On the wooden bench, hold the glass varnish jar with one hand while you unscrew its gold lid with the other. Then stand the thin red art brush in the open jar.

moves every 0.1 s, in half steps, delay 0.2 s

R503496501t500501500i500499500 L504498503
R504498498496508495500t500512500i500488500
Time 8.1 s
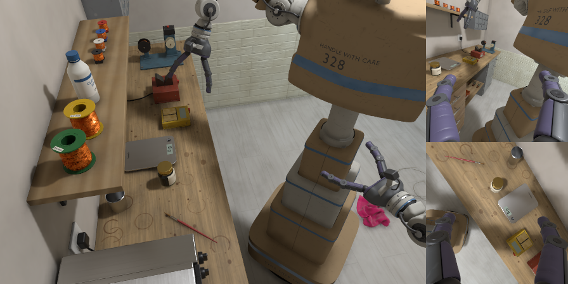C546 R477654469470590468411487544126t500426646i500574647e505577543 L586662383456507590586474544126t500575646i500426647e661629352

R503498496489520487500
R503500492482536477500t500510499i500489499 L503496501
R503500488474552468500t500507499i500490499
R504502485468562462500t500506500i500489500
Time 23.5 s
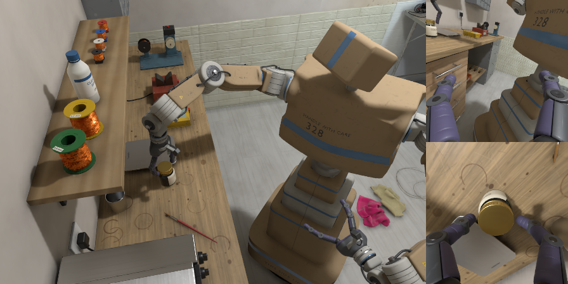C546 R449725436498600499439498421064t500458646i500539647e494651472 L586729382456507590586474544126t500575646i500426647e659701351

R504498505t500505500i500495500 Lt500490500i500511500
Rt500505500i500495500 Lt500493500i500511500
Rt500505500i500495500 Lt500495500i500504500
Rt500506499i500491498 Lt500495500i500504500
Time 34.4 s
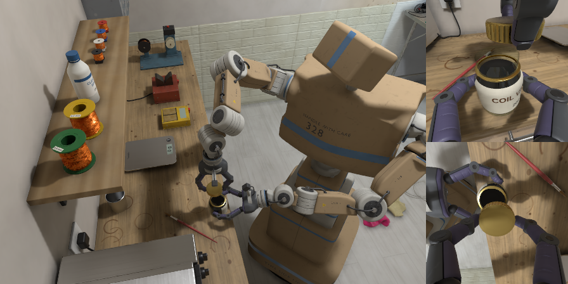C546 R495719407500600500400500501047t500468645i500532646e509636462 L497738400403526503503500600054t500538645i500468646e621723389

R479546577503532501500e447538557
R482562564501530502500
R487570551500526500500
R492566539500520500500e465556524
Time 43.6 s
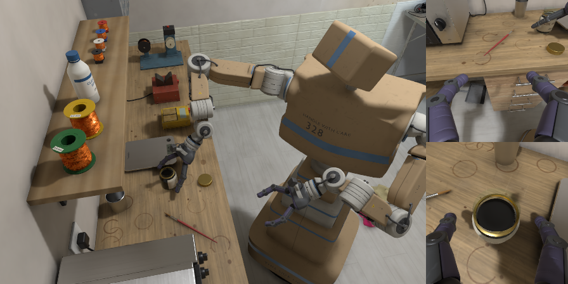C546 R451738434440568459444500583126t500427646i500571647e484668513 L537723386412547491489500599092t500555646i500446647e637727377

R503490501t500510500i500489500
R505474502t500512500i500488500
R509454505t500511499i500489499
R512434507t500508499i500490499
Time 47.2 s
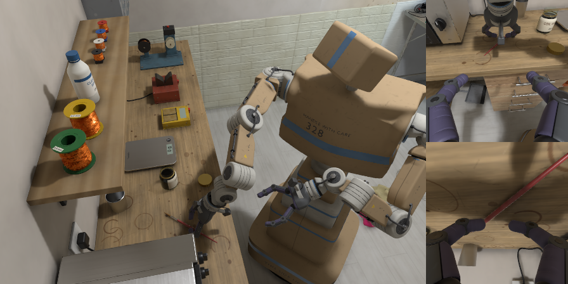C546 R473743385447585499503500400032t500475630i500524630e523671435 L537723386412547491489500599092t500555646i500446647e636727377

R503500505
R503504505
R503506505498498501500
R503508505
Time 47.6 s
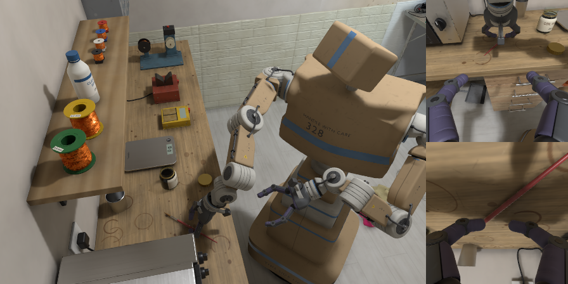C546 R473744384447585499503500400032t500475630i500524630e523671435 L537723386412547491489500599092t500555646i500446647e636727377

R501508506
R503508505
R503508505
R503508505
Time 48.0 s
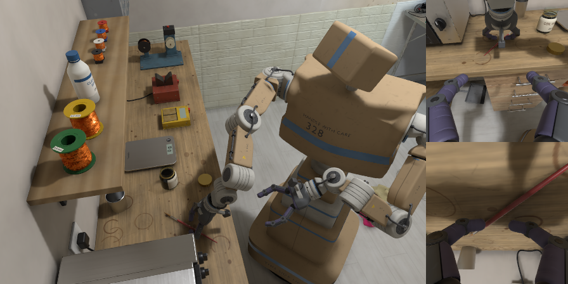C546 R473746384447585498504500400032t500475630i500524630e521672436 L537723386412547491489500599092t500555646i500446647e636727377

R503508505
R502508504
R502508504
R503496505t500499501
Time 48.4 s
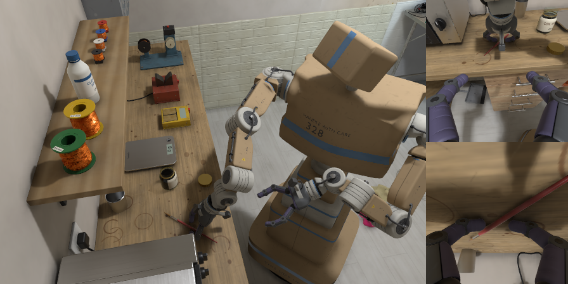C546 R473748385447585498504500400032t500476630i500524630e521674436 L537723386412547491489500599092t500555646i500446647e636727377

Ri500501501
hold
hold
hold
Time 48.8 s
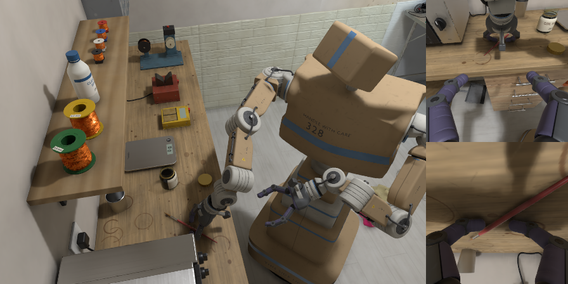C546 R473748385447585498504500400033t500475630i500524630e521674436 L537723386412547491489500599092t500555646i500446647e636727377

hold
R502498504
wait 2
Rt500505500i500495500
hold
Ri500495500
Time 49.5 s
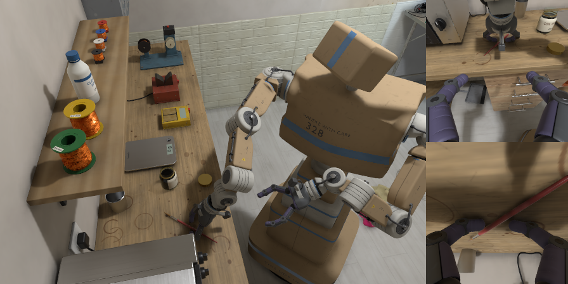C546 R473748385447585498504500400033t500475630i500524630e521674436 L537723386412547491489500599092t500555646i500446647e636727377

Rt500503500i500495500
Ri500495500
Rt500502500i500495500
Rt500503500i500495500
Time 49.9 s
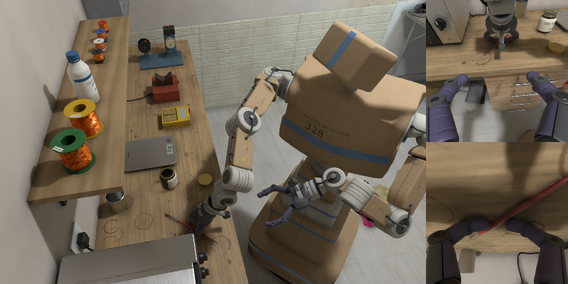C546 R473748385447585498504500400021t500480630i500518630e521674436 L537723386412547491489500599092t500555646i500446647e636727377

Rt500503500i500495500
Rt500503500i500495500
Rt500504500i500495500
Ri500495500
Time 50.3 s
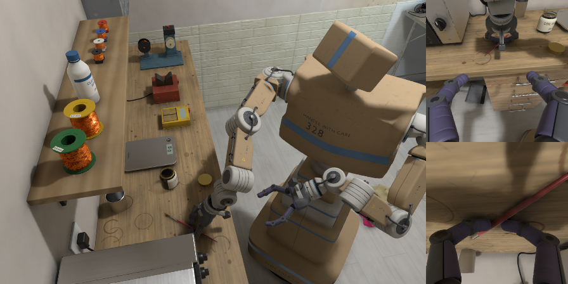C546 R473748385447585498504500400014t500483630i500513630e521674436 L537723386412547491489500599092t500555646i500446647e636727377

Rt500504500i500495500
Rt500504500i500495500
Rt500500499i500499499
Rt500501498i500496497
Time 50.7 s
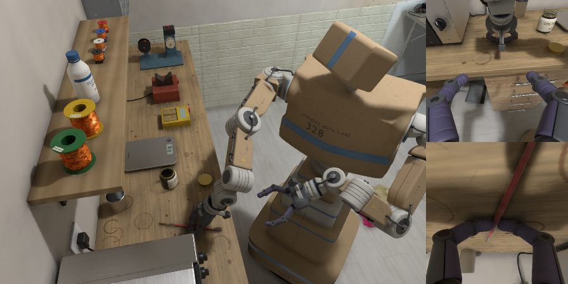C546 R473748385447585498504500400004t500487630i500508631e521674436 L537723386412547491489500599092t500555646i500446647e636727377

Rt500503497i500493495
Rt500502499i500496498
R503492505t500501500i500499499
R503486505
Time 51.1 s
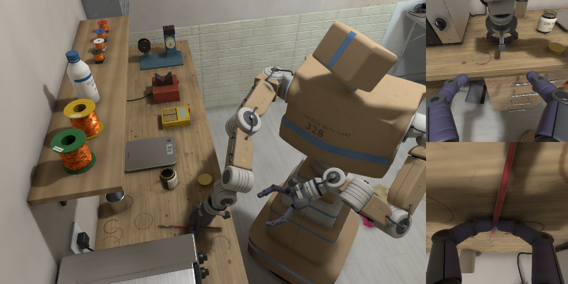C546 R473748385447585498504500400003t500487629i500507630e521674436 L537723386412547491489500599092t500555646i500446647e636727377

R503474505t500503499i500498499
R503462505
R503450505t500502499
R502444504i500497499
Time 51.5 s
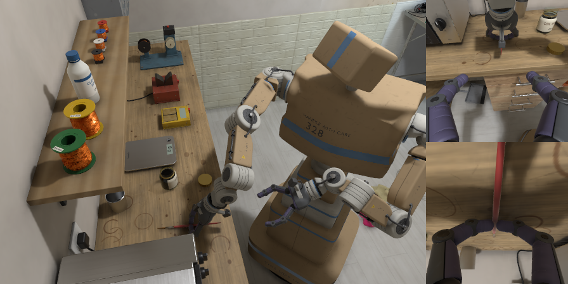C546 R473745385447585497504499400003t500488629i500507630e521672436 L537723386412547491489500599092t500555646i500446647e636727377

R503450505
R504466505t500502499
R503482505
hold
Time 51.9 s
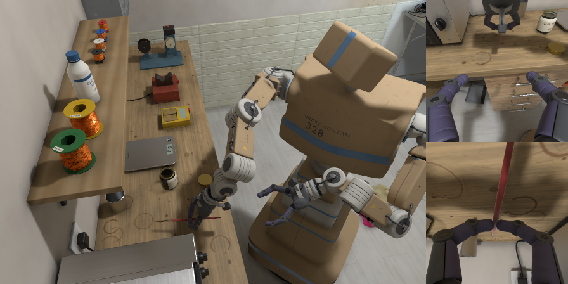C546 R473735385447585497504499400003t500488629i500507630e521666437 L537723386412547491489500599092t500555646i500446647e636727377

hold
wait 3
R502498508
hold
hold
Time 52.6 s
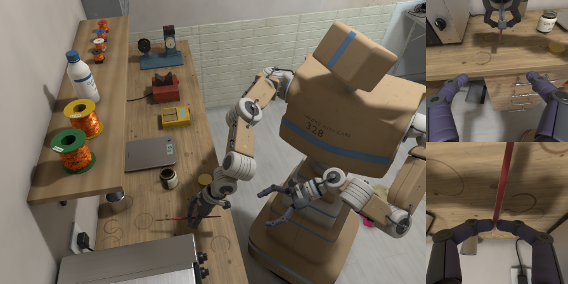C546 R473734385447585498504500400003t500488630i500507630e522665437 L537723386412547491489500599092t500555646i500446647e636727377

hold
R497484512510484502500
R491472522520464504500e476460525
R483458533529442504500
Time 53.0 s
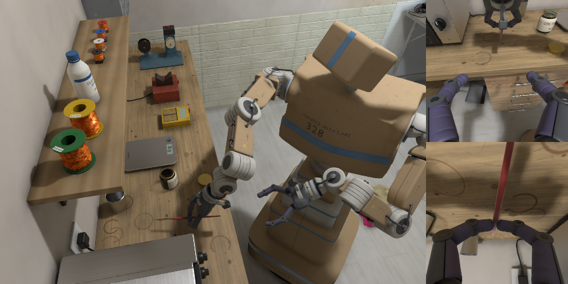C546 R473734385447585498504500400003t500488630i500507630e521665437 L537723386412547491489500599092t500555646i500446647e636727377

R478448542538428504500
R473440546545418505500t500503499i500496498
R473442546546416507500i500495498
R474444544545416510500t500504498i500494497
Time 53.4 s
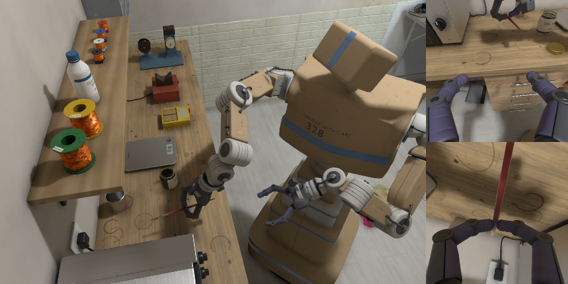C546 R469725391446584493542520412003t500488630i500507630e513653446 L537723386412547491489500599092t500555646i500446647e636727377

R473444544545414511500i500493496
R474450544544418512500t500505497
R473450544546414513500i500492496
R473454544545416516500t500506497
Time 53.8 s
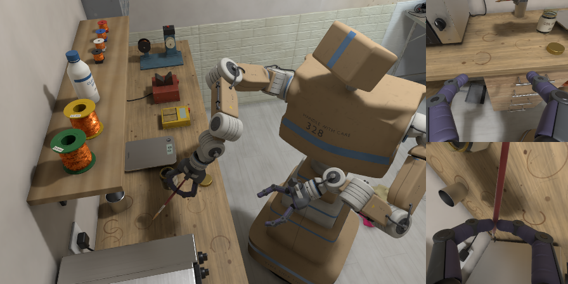C546 R463714400447584487581546465002t500488630i500507631e506641460 L537723386412547491489500599092t500555646i500446647e636727377

R473456544544416517500e479486557
R474460544544416518500e476494556
R472464543545416520500e478498555
R474466542544416521500e481498553
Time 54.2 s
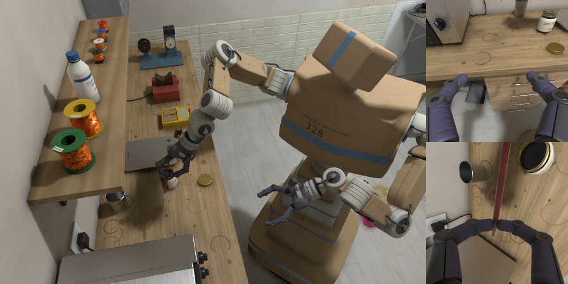C546 R457704410448583481575555535002t500488630i500507631e503634474 L537723386412547491489500599092t500555646i500446647e636727377

R476470543543418524500e481504553
R474472544544418526500e481510552
R472474543544416527500e483512553
R474476542542418526500e484516550
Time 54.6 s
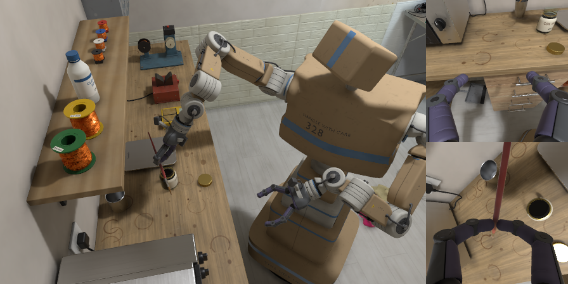C546 R451698418448582476535545582002t500488630i500507631e498634488 L537723386412547491489500599092t500555646i500446647e636727377

R477478540539424526500e488514544
R481482534533436522500e492510533
R488486521523456515500e491514518
R496492511513478509500
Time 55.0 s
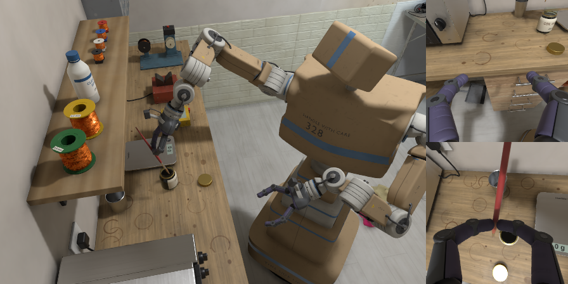C546 R444693428449581470465513593002t500488630i500507631e495637500 L537723386412547491489500599092t500555646i500446647e636727377

Rt500505497i500493496
R503496501t500503497i500495497
Rt500503498i500496498
R503498501
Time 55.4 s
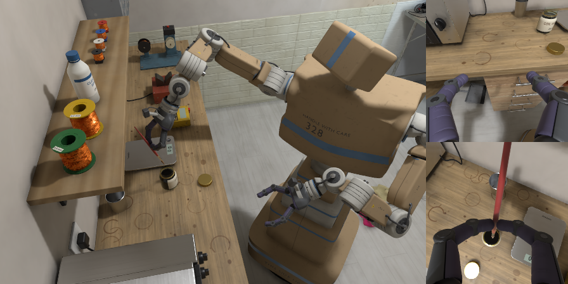C546 R442692431450581468446499584002t500488630i500507631e494638503 L537723386412547491489500599092t500555646i500446647e636727377

R504506500
R506518499498498501500
R508534498
R509546500
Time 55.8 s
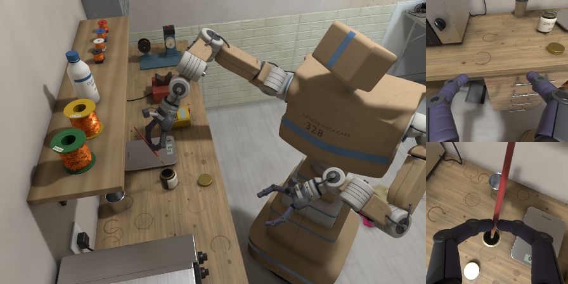C546 R442692431450581469446499584002t500488630i500507631e494639503 L537723386412547491489500599092t500555646i500446647e636727377

R508550503498500501500e479538503
R508550503
R509546505
R512546506
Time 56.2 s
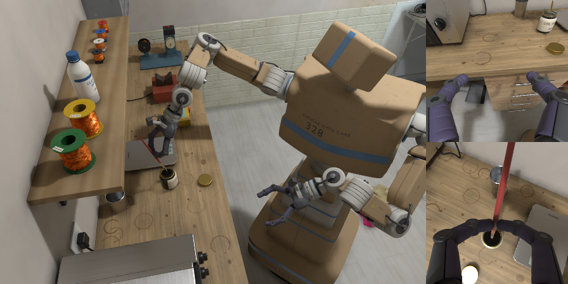C546 R443702430450580467445500584002t500488630i500507631e490644505 L537723386412547491489500599092t500555646i500446647e636727377

R512544506
R510542506e487534504
R507530505
R504520505
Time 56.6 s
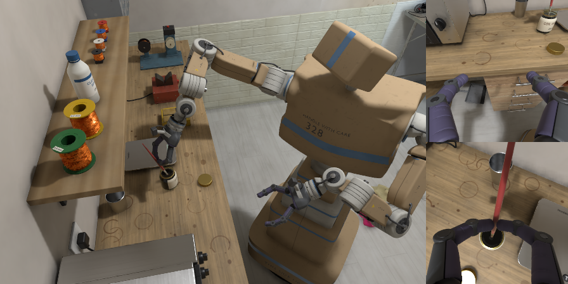C546 R444713431450580467445500584002t500488630i500507631e488650507 L537723386412547491489500599092t500555646i500446647e636727377

R504508500
hold
hold
hold
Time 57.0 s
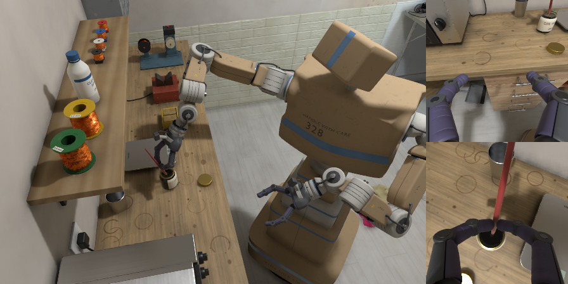C546 R445719432450580467445500584002t500488630i500507631e486654507 L537723386412547491489500599092t500555646i500446647e636727377

hold
hold
R504494498
hold
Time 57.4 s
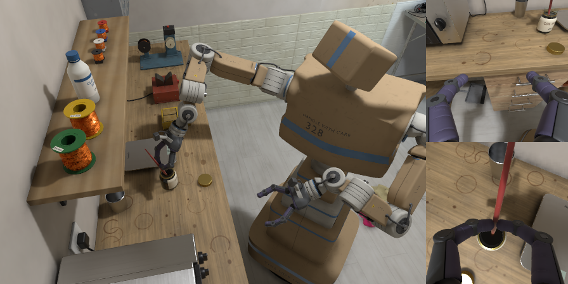C546 R445719432450580467445500584002t500488630i500507631e486654507 L537723386412547491489500599092t500555646i500446647e636727377

hold
hold
Rt500502499i500498499
R505498502t500501500i500499500
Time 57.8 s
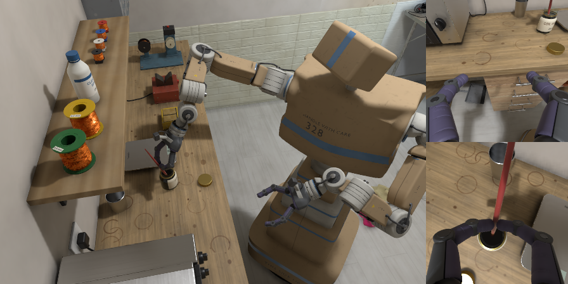C546 R445718431450580467445500584002t500488630i500507631e487654507 L537723386412547491489500599092t500555646i500446647e636727377

Rt500498500i500502500
R505498502t500495500i500504500
R505500502t500490500i500512500
R506498504t500482501i500522499
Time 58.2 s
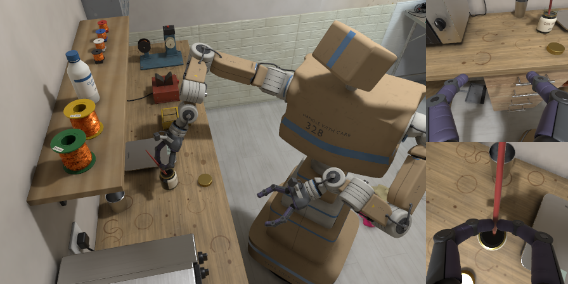C546 R445719432450580467445500584002t500488630i500507631e486654507 L537723386412547491489500599092t500555646i500446647e636727377

R512488507t500480508i500531513
R520476513t500474515i500530515
R530464521498500501500t500481513i500520512
R536456534495498504500i500510504
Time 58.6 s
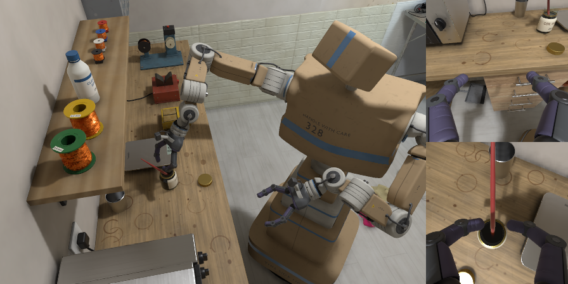C546 R446718432450580467445500584040t500470633i500527634e487654508 L537723386412547491489500599092t500555646i500446647e636727377

R540456550489490514500
R539462566482484522500i500501501
R537468576476480529500
R537472576474478533500
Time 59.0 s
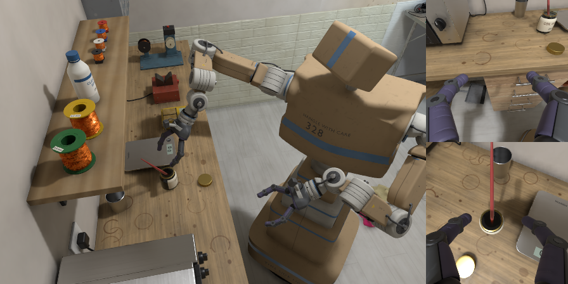C546 R453710439447575462442501582079t500452646i500547646e488656519 L537723386412547491490500599092t500555646i500446647e636727377

R528480562480482527500
R518486542487488520500e547596560
R510490522494494510500e530546534
R506494508497500504500
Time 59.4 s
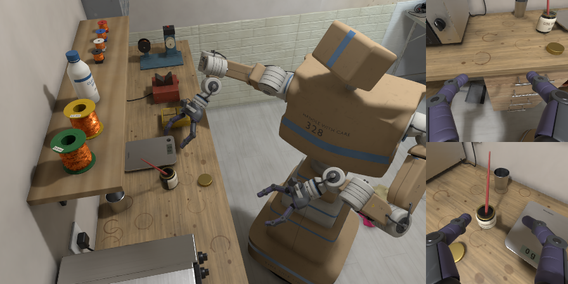C546 R460704454440555442431501572080t500451646i500548647e496683543 L537723386412547491490500599092t500555646i500446647e636727377

hold
hold
hold
hold
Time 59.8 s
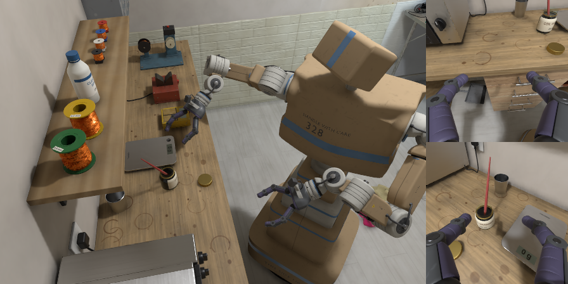C546 R461703457439550439429500571080t500451646i500548647e500688547 L537723386412547491489500599092t500555646i500446647e636727377

R503496501
hold
hold
hold
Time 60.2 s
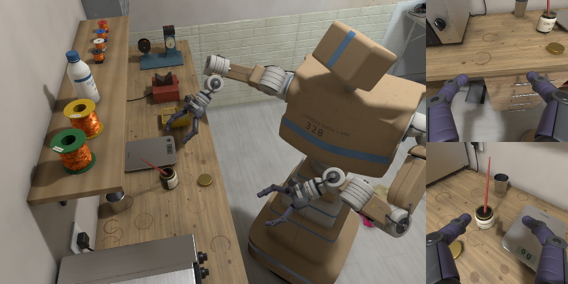C546 R461703457439550439429500571080t500451646i500548647e500688547 L537723386412547491489500599092t500555646i500446647e636727377

hold
hold
hold
hold
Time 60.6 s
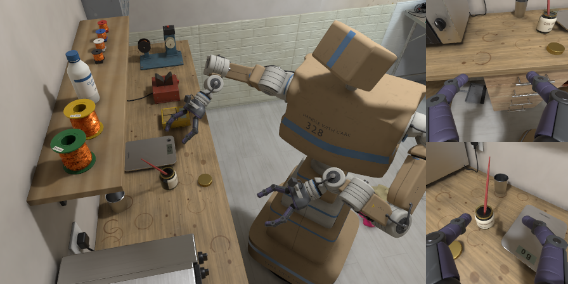C546 R461703457439550439429500571080t500451646i500548647e500688547 L537723386412547491489500599092t500555646i500446647e636727377

hold
hold
hold
hold
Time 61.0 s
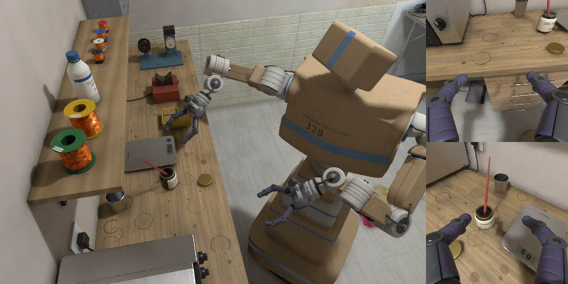C546 R461703457439550439429500571080t500451646i500548647e500688547 L537723386412547491489500599092t500555646i500446647e636727377

done
